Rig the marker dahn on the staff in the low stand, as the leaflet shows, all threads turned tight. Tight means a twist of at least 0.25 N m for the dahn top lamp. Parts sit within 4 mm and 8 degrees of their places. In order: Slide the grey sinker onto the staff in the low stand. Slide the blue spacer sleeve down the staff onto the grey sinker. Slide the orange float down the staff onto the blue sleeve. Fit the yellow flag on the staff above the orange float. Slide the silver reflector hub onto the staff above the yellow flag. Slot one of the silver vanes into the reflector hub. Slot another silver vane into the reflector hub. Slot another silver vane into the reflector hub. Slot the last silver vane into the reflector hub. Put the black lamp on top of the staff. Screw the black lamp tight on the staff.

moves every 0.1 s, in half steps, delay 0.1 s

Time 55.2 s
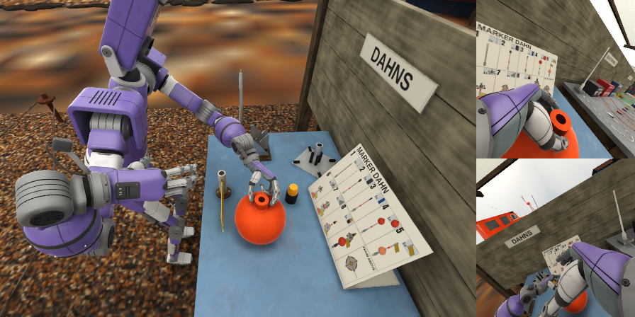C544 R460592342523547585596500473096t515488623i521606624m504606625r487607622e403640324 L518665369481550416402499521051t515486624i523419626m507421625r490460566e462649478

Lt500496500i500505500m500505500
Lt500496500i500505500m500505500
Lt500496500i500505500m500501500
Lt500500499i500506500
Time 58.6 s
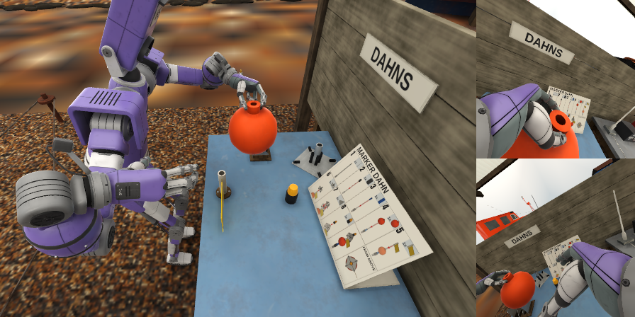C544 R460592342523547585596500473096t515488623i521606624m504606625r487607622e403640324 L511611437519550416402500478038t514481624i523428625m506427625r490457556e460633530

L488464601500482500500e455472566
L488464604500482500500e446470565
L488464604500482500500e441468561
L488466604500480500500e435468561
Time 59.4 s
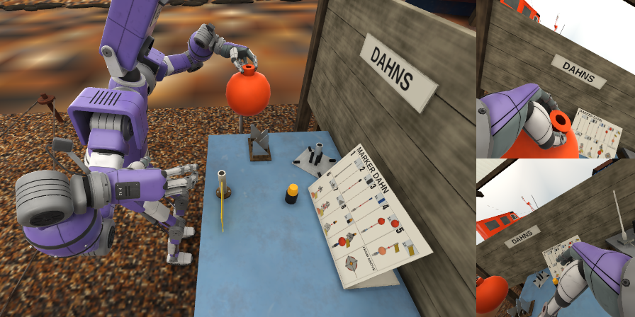C544 R460592342523547585596500473096t515488623i521606624m504606625r487607622e403640324 L507597481541550424412500453038t514481624i523428625m506427625r490457556e435620557

L489474603500480500500e410456537
L490478580500484500500e423458527
L491488559500488500500
L494488549500490500500
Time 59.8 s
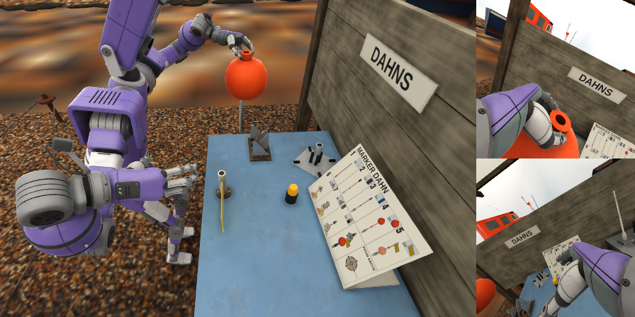C544 R460592342523547585596500473096t515488623i521606624m504606625r487607622e403640324 L505592503551550430420499441038t514481624i523428625m505427625r490457556e414609566

L494486549500492500500e446460508
L494484559502490499500e483518500
L491482579502484499500e508564494
L490480597500480500500e511570492
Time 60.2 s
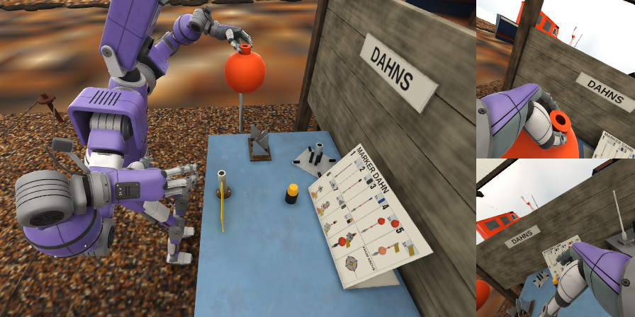C544 R460592342524547585596500473096t515488623i521606624m504606625r487607622e403640324 L505589512555551434423500436038t514481624i523428625m506427625r490457556e408607566

L488480604500480500500
L486482605500480500500
L486486608500480500500
L489488606500480500500
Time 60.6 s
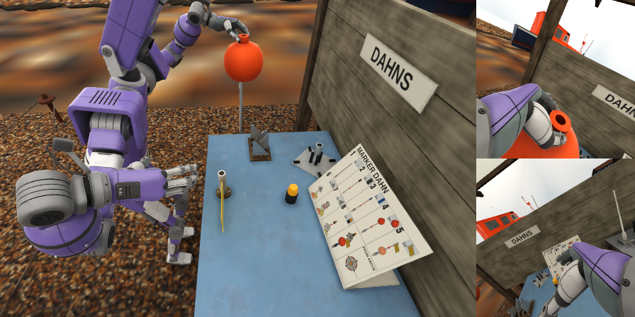C544 R460592342523547585596500473096t515488623i521606624m504606625r487607622e403640324 L502585537565550443434500425038t514481624i523428625m506427625r490457556e410620564

L489490606500480500500t504461486m500518494
L488492604500480500500
L488494604500478500500
L489502593500482500500
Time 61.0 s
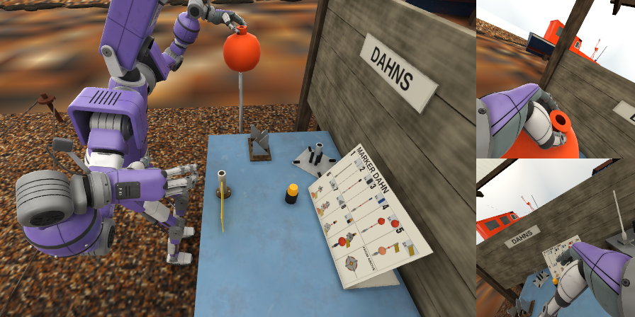C544 R460592342523547585596500473096t515488623i521606624m504606625r487607622e403640324 L501584557571550451444500417038t514481624i523428625m506427625r490457556e409623564

L492516573500486500500
L494528549500490500500
L497530522502494499500
L498524507
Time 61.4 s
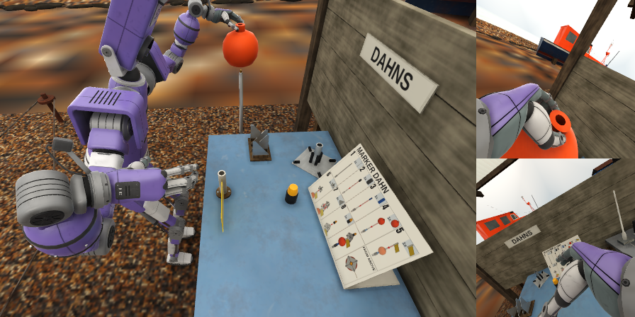C544 R460592342523547585596500473096t515488623i521606624m504606625r487607622e403640324 L499588574576550459453499412038t513481624i523428625m506427625r490457556e409628562

L500510500
hold
hold
hold
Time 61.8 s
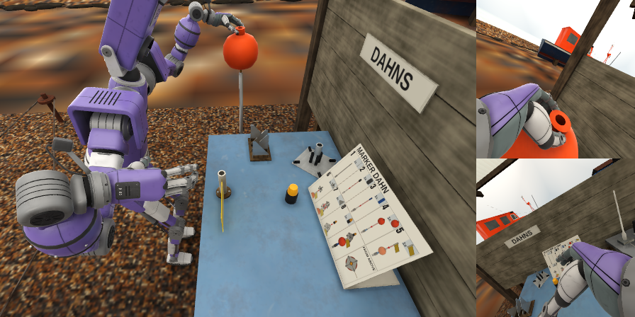C544 R460592342523547585596500473096t515488623i521606624m504606625r487607622e403640324 L499590574577550460454500411038t513481624i523428625m506427625r490457556e409630561

L502510499497500502500
L502520499495500504500
L502528499t507461486
L500530500
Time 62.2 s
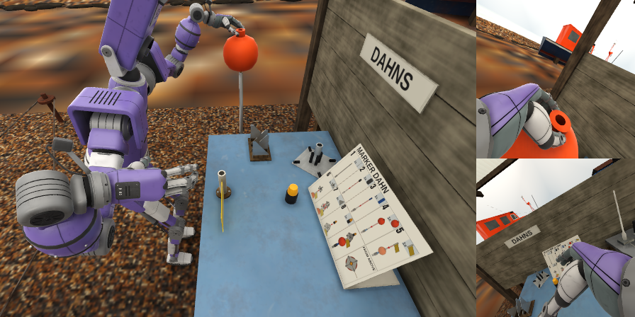C544 R460592342523547585596500473096t515488623i521606624m504606625r487607622e403640324 L499594574576551459454498411038t513481624i523428625m506427625r490457556e409632561

L500530500
L499528498
L499530498
L499530498
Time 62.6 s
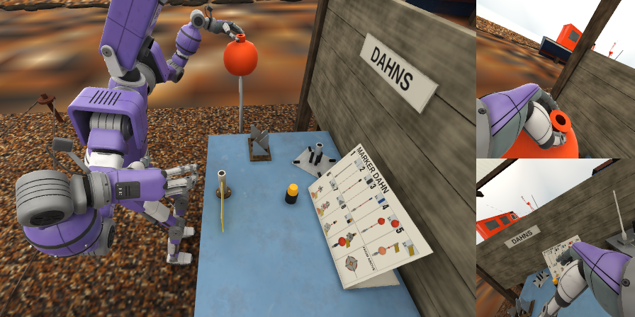C544 R460592342523547585596500473096t515488623i521606624m504606625r487607622e403640324 L499600574576551459454498411038t514481624i523428625m506427625r490457556e409636559

L500534500
L499544498
L499560498
L499576498
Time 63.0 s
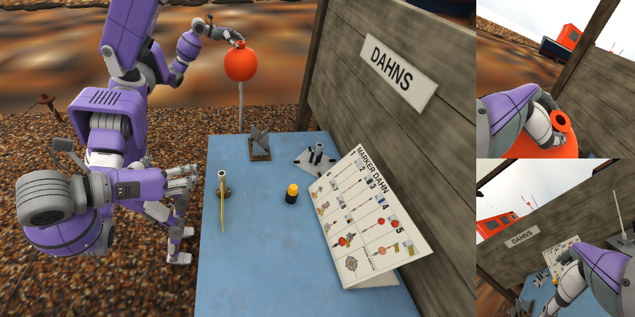C544 R460592342523547585596500473096t515488623i521606624m504606625r487607622e403640324 L499611574576551459454498411038t514481624i523428625m506427625r490457556e407645554

L500588500
L498596501
L497594500
L499598498
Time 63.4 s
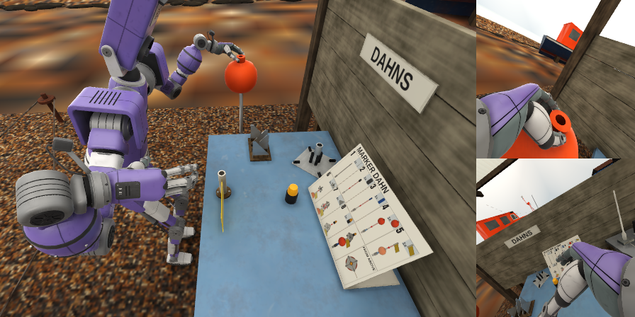C544 R460592342523547585596500473096t515488623i521606624m504606625r487607622e403640324 L499628574576551459454498411038t514481624i523428625m506427625r490457556e404655547

L499596498
L499596498
L500596500498500501500
L500598500
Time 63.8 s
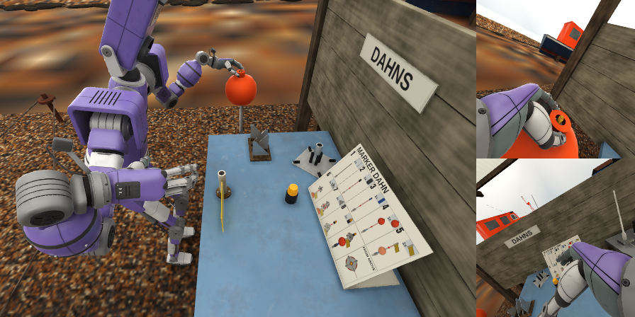C544 R460592342523547585596500473096t515488623i521606624m504606625r487607622e403640324 L499652574576551459454498411038t514481624i523428625m506427625r490457556e398666534

L499596498
L499596498
L499598498
L499598498
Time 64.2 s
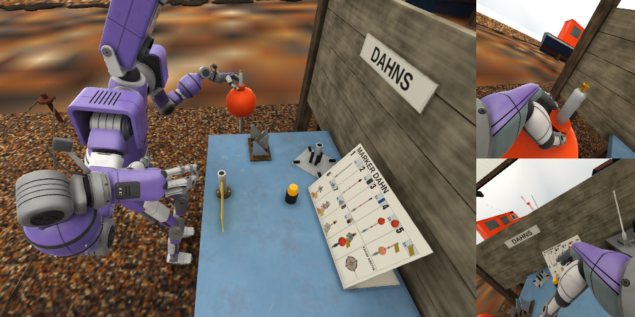C544 R460592342523547585596500473096t515488623i521606624m504606625r487607622e403640324 L499673574576551459454497411038t513481624i523428625m506427625r490457556e395670527

L497596500
L498594501
L498594501t508460485m499519493
L499590498
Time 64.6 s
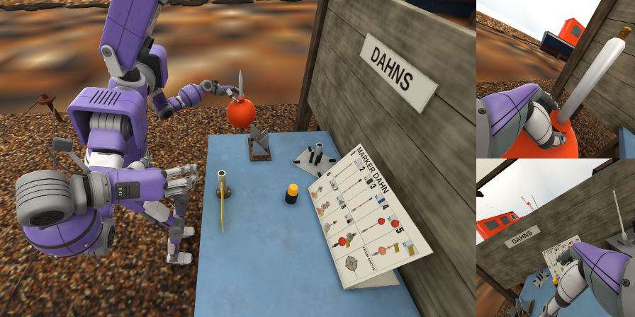C544 R460592342523547585596500473096t515488623i521606624m504606625r487607622e403640324 L499693574576551459454497411038t514481624i523428625m506427625r490457556e395672523

L499570498
L499554498
L500538500
L500530500
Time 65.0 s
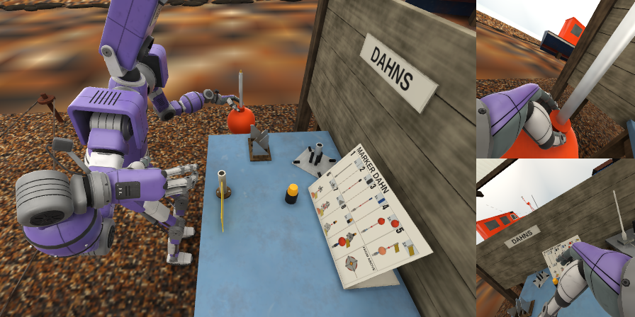C544 R460592342523547585596500473096t515488623i521606624m504606625r487607622e403640324 L499706574576551459454497411038t514481624i523428625m506427625r490457556e397673522

L500524500
L499520498
L499510498
hold
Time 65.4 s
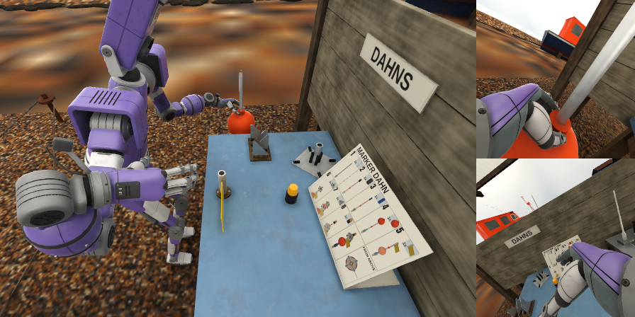C544 R460592342523547585596500473096t515488623i521606624m504606625r487607622e403640324 L499711574576551459454497411038t514481624i523428625m506427625r490457556e399673521

L498498501
hold
L500498500500500500500t506469491i498515496m500515495
Lt502489498i499505499m500505499
Lt500501500i500499500m500499500
Lt500501500
Lt500501500i500498500m500498500
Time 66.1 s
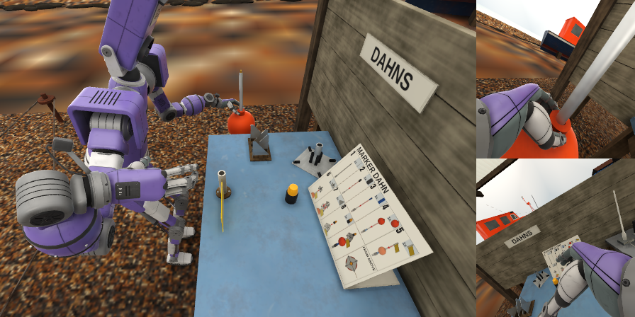C544 R460592342523547585596500473096t515488623i521606624m504606625r487607622e403640324 L499710574576551459454498411042t513483624i523426625m506425626r490457556e399673521

Lt500502500i500498500m500498500
Lt501506500i500495500m500495500r500501502
Lt501509500i501489500m500490500r500501505
Lt501512500i501485500m500486500r500503506
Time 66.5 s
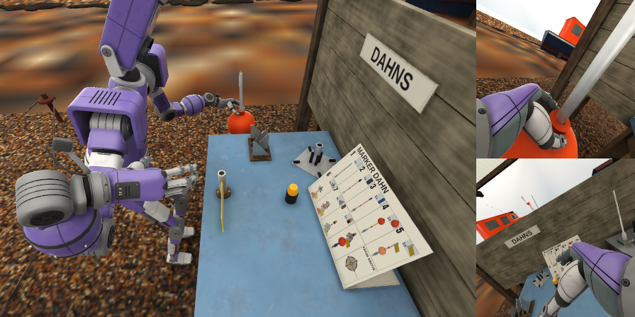C544 R460592342523547585596500473096t515488623i521606624m504606625r487607622e403640324 L499710574576551459454497411050t514487624i523422625m506421626r490458557e399673521

Li501489500m500490500r500502506
Li500495500r500501505
Lr500500504
L498500501
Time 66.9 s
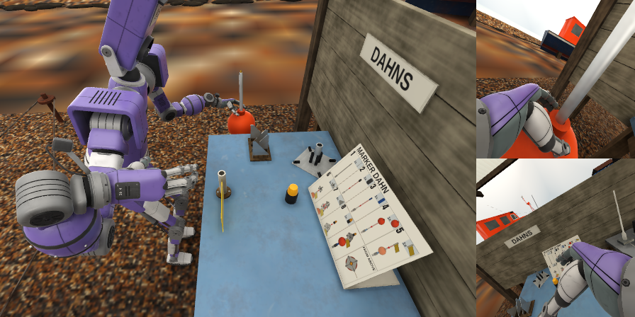C544 R460592342523547585596500473096t515488623i521606624m504606625r487607622e403640324 L499710574576551459454497411072t515497624i524409625m507409626r490460564e399673521

L488492507
L474482515
L457472522
L443462527
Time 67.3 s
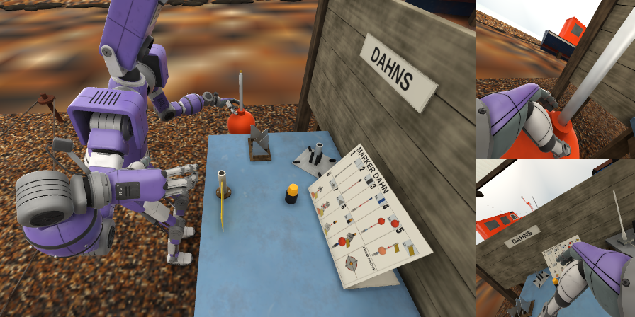C544 R460592342523547585596500473096t515488623i521606624m504606625r487607622e403640324 L495708576576551459454498411073t515497624i524409625m507409626r490460566e394673522

L440454530m500501500
L442444529t500497500i500503500m500503500
L449430518500504503500t500495500i500505500m500505500
L457414502498506507500m500505500
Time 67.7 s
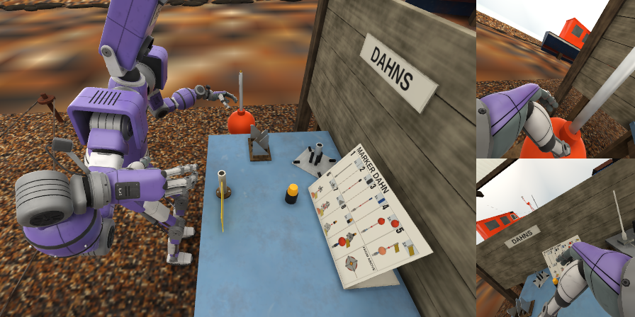C544 R460592342523547585596500473096t515488623i521606624m504606625r487607622e403640324 L483697582576551459454497411070t515496624i524411625m507411626r490460566e383669526

L476416465496514515500t500495500i500505500m500505500
L494426432495522524500t500499500i500501500m500501500
L506432411496526528500t501491500i500504500m500504499r500500499
L511436407494526529500t500498500i500502500m500502500r500500501
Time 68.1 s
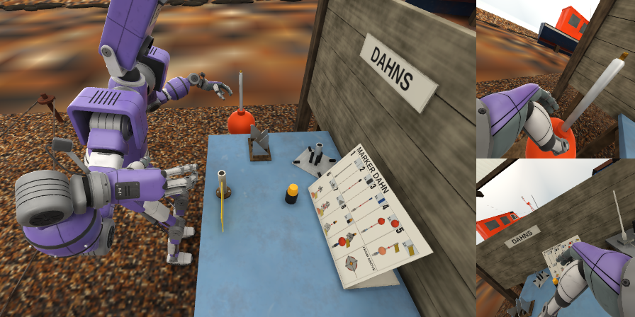C544 R460592342523547585596500473096t515488623i521606624m504606625r487607622e403640324 L478681572563559450445489417061t515491624i524416625m506416626r490460566e375661533

L514448405494526529500t500494500i500504500m500504499r500499500
L519458398494524529500t500502500i500501500m499500500r500500501
L527478395496520528500m500499500
L534496395498514527500i500499500
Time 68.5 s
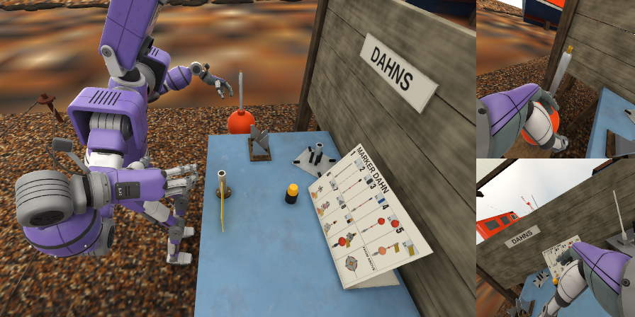C544 R460592342523547585596500473096t515488623i521606624m504606625r487607622e403640324 L480672554543567440436475427052t515486624i524419625m506419625r490459566e376656540

L538512397498510524500t500501500
L538520397500508523500
L535524396504504522500
L533524393507502522500e582506509
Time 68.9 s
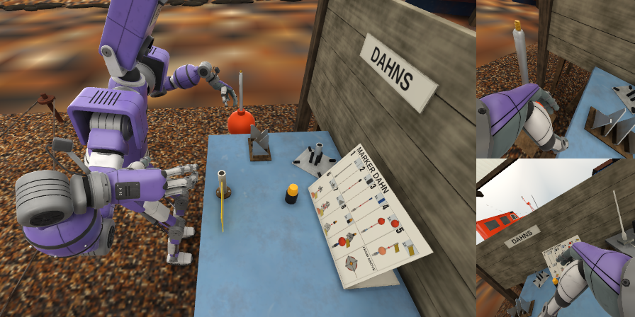C544 R460592342523547585596500473096t515488623i521606624m504606625r487607622e403640324 L488674529523574437437461433056t515489624i524418625m506417625r490460566e391652548

L525524394509500518500e584518492
L520524390514498515500e585528477
L515522386516498511500
L512518386516500505500
